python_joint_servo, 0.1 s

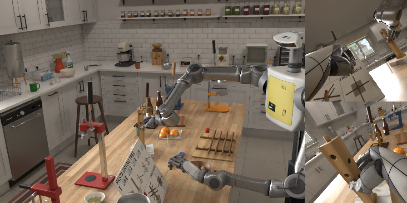R joints 80 55 -103 81 -150 81 11, 767 -456 199, 84 -22 -49, -24 -97 2, 30, tips 15 27 134, 26 72 135, 6 73 136, -12 47 60. L joints 23 23 -44 87 19 5 18, 689 0 114, 53 -63 -57, -45 36 -81, 0, tips 27 -89 109, 25 -99 118, 5 -91 120, -14 -84 114. Torso joints 913. Base. Camera 1094 1339 942, -21 -93 -31, -97 23 -4
right.servo_j([1.394, 0.955, -1.806, 1.405, -2.617, 1.421, 0.198])
right.gripper.move(0.030)
right.move_thumb(0.015, 0.027, 0.134)
right.move_index(0.026, 0.072, 0.135)
right.move_middle(0.006, 0.073, 0.136)
right.move_ring(-0.012, 0.047, 0.060)
left.servo_j([0.406, 0.403, -0.775, 1.517, 0.339, 0.083, 0.320])
left.gripper.move(0.000)
left.move_thumb(0.027, -0.089, 0.109)
left.move_index(0.025, -0.099, 0.118)
left.move_middle(0.005, -0.091, 0.120)
left.move_ring(-0.014, -0.084, 0.114)
torso.move(0.913)
base.move(0.000, 0.000, 0.000)

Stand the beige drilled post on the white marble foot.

right.servo_j([1.368, 0.930, -1.811, 1.377, -2.631, 1.409, 0.219])
right.gripper.move(0.015)
right.move_thumb(0.016, 0.064, 0.120)
right.move_index(0.023, 0.054, 0.129)
right.move_middle(0.006, 0.052, 0.127)
right.move_ring(-0.011, 0.046, 0.061)
left.servo_j([0.406, 0.404, -0.775, 1.518, 0.339, 0.083, 0.320])
left.move_thumb(0.028, -0.091, 0.107)
left.move_index(0.025, -0.093, 0.117)
left.move_ring(-0.014, -0.084, 0.113)
